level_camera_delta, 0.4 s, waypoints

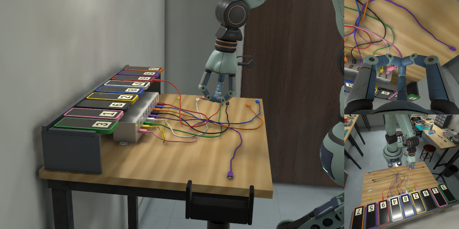R 128 342 1179, -13 99 2, -23 -1 -97, 0, tips 0 -8 132, 7 4 132, -5 5 132. Base. Camera 474, 0 31 95, 100 -1 0

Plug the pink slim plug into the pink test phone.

R393509433501448502510t500516487i480488481m519488480
